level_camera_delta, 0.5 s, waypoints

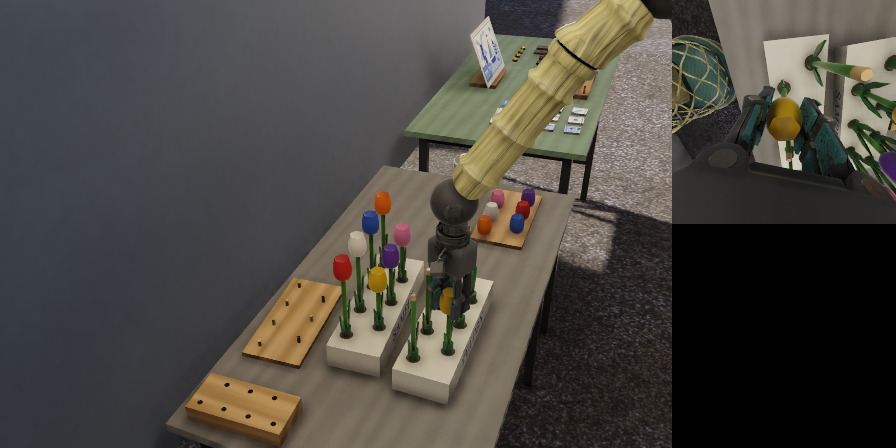R 181 853 1053, 0 100 0, -68 0 73, 36. Base. Camera 1043, -3 53 85, 100 5 0

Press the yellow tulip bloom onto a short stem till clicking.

R501514500500500500490 B500500500
